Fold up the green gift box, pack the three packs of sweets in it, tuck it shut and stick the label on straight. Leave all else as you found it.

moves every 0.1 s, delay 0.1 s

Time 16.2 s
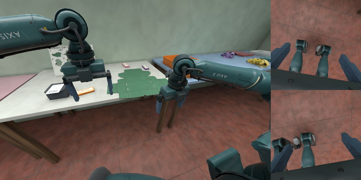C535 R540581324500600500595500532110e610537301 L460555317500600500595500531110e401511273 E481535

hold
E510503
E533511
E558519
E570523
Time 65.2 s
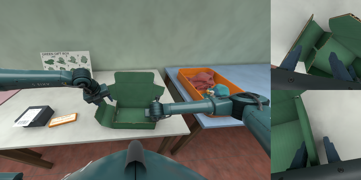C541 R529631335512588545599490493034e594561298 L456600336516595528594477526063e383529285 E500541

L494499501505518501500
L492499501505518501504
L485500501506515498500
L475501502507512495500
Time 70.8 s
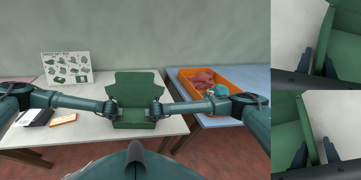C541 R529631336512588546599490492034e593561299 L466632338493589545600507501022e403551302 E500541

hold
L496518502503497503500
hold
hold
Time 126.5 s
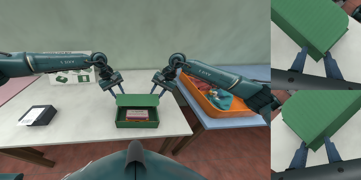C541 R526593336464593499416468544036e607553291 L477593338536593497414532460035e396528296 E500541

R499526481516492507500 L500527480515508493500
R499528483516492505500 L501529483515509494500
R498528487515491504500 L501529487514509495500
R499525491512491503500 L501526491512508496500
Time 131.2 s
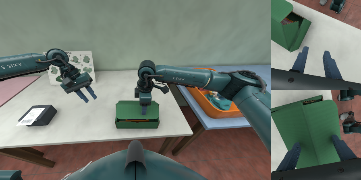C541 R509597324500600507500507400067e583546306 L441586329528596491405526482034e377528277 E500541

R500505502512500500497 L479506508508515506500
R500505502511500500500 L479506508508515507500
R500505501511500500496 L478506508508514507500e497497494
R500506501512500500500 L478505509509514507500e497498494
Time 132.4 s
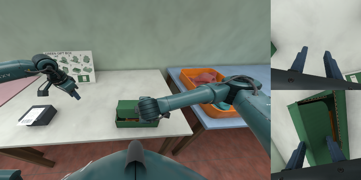C541 R509604324500582557500557418044e583550306 L413592340500598519414490550037e372530268 E500541

R500511494487500500516 L480505510509514506500
R500513491483501500500 L480505509508515507500
R500515488482501500521 L480505509508515507500
R501516488481500500500 L480504509508514507500
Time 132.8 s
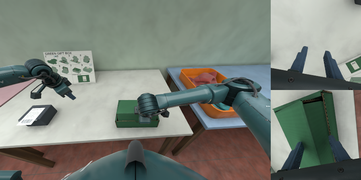C541 R509610320500593537499537407066e584552305 L404594344496595532429475566037e369533262 E500541

R501515490482500501500 L480504509508514507500
R500517493485500501500 L480504510509515507500
R500517496489500500500e499507499 L482504509508514506500
R500511498e499503500 L489502505505508504500
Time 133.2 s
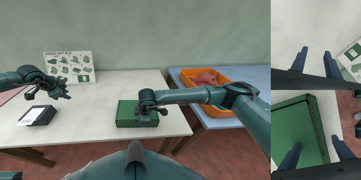C541 R510616317500599515499515401069e584555304 L395596348495590544448460576037e367535257 E500541

R500505500498500500500e500501500
hold
hold
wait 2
L500500501
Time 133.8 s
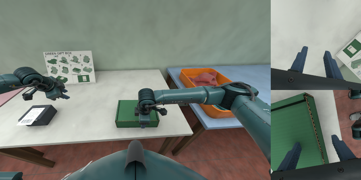C541 R510617317500599514499514401069e584555304 L395596349495589546450458576037e367536256 E500541

hold
L500500501
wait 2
R500485500 L486503507506511504500
R503470499499500500510 L473506513511521509500
R521470498500500500500 L467507514514525511500
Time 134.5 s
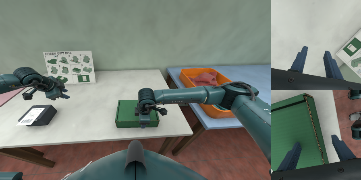C541 R510612317500599514499514401069e585551304 L391597351497586551461452578037e366537253 E500541

R542480497500500500519 L469506515514525512500
R550485496 L471505514513523511500
R548487496500500500512 L473505512513522510500
R548487496 L480504508509515507500
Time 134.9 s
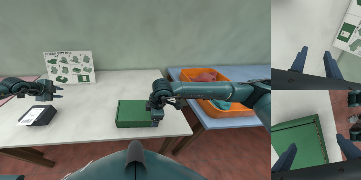C541 R527604315499599514499514401093e604547294 L378600357505574567498433574037e365539248 E500541

R550486496500500499512 L491501503504506504500
R552486495
R553486495 L500500500500500500500
R553485495e532489451
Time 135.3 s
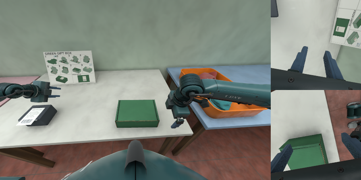C541 R549598313500599514499514401110e621543275 L374600359508571570509429570037e365540248 E500541

R552486495e527488451
R536491497e516494465
R515496499
hold
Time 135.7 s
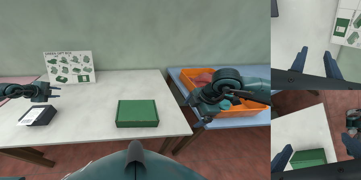C541 R567593312499599514499514401110e629540261 L374600359508571570509429570037e365540249 E500541

hold
hold
B494501506
B481504520
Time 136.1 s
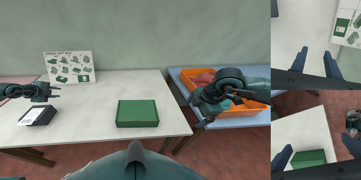C541 R567593311500599514499514401110e628540261 L374601359508571570509429570037e365540247 E500541

B466507536
B455509547
B452509549
B458508543
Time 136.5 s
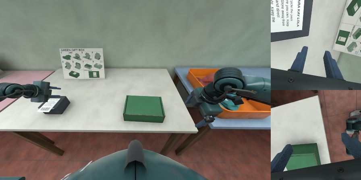C541 R567593312500599514499514401110e627540261 L374601359508571570508429570037e364540243 E500541

B472505529
B489502513
hold
hold
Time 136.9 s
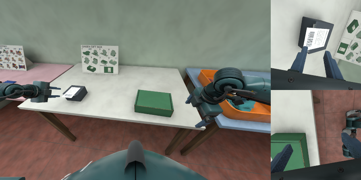C541 R567592312500599514499514401110e629540261 L374600359509570571508429570037e365540249 E500541

hold
hold
hold
hold
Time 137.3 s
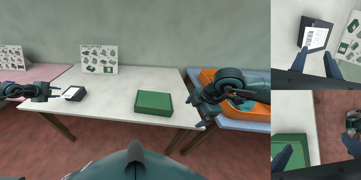C541 R567593312500599514499514401110e629540261 L374601359508571570508429570037e365540248 E500541

hold
L498516495
L496532491
L496536495500501500500
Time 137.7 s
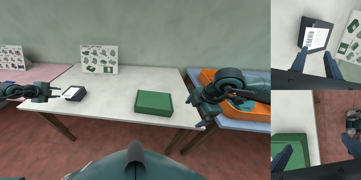C541 R567593312500599514499514401110e629540261 L373605357508571570509429570037e365541248 E500541

L498529502
L500516504
L500505501
hold
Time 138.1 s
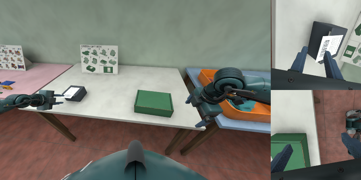C541 R567593311500599514499514401110e629540261 L373615357509571570509429570037e366542252 E500541

hold
L502501511
L504502520
L504502520
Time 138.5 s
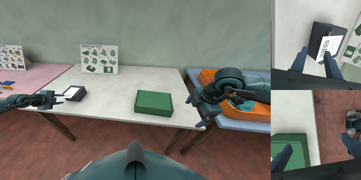C541 R567593312500599514499514401110e629540261 L373616360509571570509429570037e367542256 E500541

L502501515
L500500508
hold
hold
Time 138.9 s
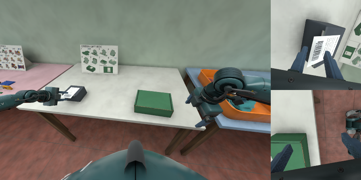C541 R567593311500599514499514401110e629540261 L374616366509571570509429570037e368543260 E500541

L501500500500500500483
hold
L500500500
hold
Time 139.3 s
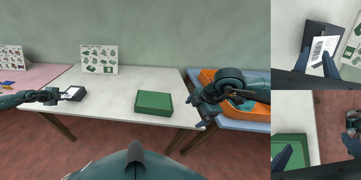C541 R567593312500599514499514401110e629540261 L374616365509571570509430570022e368543260 E500541

hold
hold
L500499501500500500488
hold
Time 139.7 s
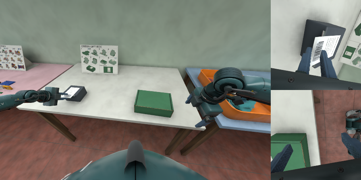C541 R567593312500599514499514401110e629540261 L374616365509571570509429570020e368543260 E500541

hold
hold
L500500505501500500493
hold
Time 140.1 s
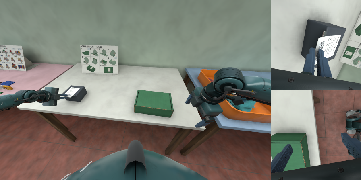C541 R567593312500599514499514401110e629540261 L374616365509571570510430571006e368543260 E500541

hold
hold
L500510500
L500505500
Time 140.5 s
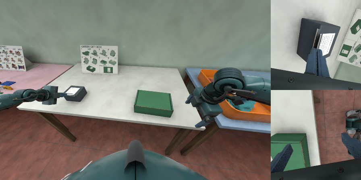C541 R567593312500599514499514401110e628540261 L374613366509568572509427568000e368543260 E500541

L500498501
L500490504
L501480507
L501473511
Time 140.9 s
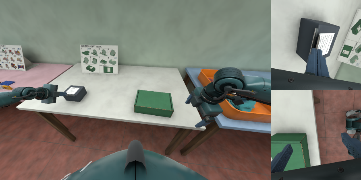C541 R567593312500599514499514401110e629540261 L374609367509570570509429570000e368541259 E500541

Re500500501 L501470512e502490505
L501468512
L502466511
L502466508
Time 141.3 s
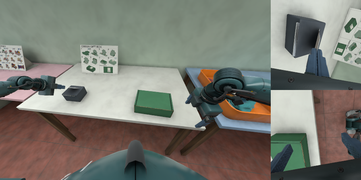C541 R567593312500599514499514401110e629540261 L375596372509571570509429570000e369538261 E500541

L500474504
L500488501
hold
hold
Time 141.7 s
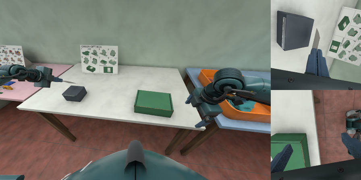C541 R567593312500599514499514401110e629540261 L375588374509571570509429570000e369536261 E500541

R509500499 L526500497
R518500498 L553500494501500500500
R522500497 L565499492502501500500
R521500498 L564500492e503496507
